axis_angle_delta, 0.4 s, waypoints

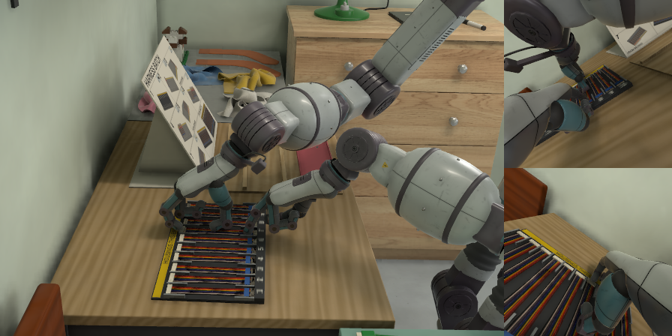R 687 75 7, 1 0 -100, 100 3 1, 32, tips 24 26 134, 23 101 137, 9 54 93. L 507 109 12, 8 -2 -100, -100 4 -8, 0, tips 44 -96 117, 40 -136 150, 7 -50 81. Base. Camera 593 1237 697, -1 -91 -42, -100 0 3

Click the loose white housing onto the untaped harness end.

right position: -1.5 0.1 -0.9; rotation: 0.11 0.71 0.70 1.2; gripper: 1.9; thumb: 0.0 -0.2 0.1; index: 0.4 -2.5 -0.7; middle: 0.0 0.0 0.0
left position: -0.7 0.3 -1.8; rotation: 0.30 0.95 0.02 5.7; thumb: 0.0 0.0 0.0; index: -0.5 3.1 0.6; middle: 0.0 0.0 0.0
base: 0.0 0.0 0.0
